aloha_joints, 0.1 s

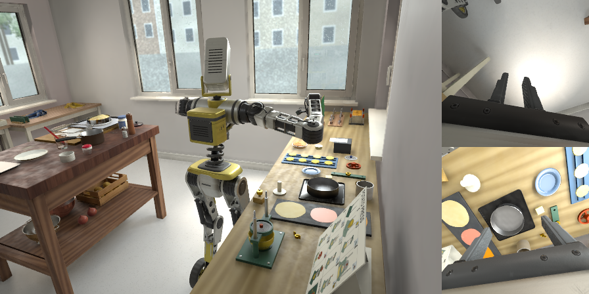R joints 125 107 -110 126 -90 107 -70, 262 -434 271, 0 0 -100, 100 0 0, 95. L joints 71 48 -83 99 77 -85 19, 450 222 138, 0 0 -100, 52 86 0, 28. Torso joints 467. Base. Camera -1245 -866 807, 78 52 -35, 54 -84 -6
[1.247, 0.845, -1.448, 1.731, 1.339, -1.481, 0.339, 0.25, 2.182, 1.871, -1.918, 2.195, -1.568, 1.864, -1.215, 0.87, 0.467, 0.000, 0.000, 0.000]

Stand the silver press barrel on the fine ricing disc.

[1.247, 0.851, -1.448, 1.744, 1.337, -1.482, 0.345, 0.25, 2.184, 1.881, -1.912, 2.203, -1.568, 1.870, -1.216, 0.87, 0.467, 0.039, 0.000, 0.012]
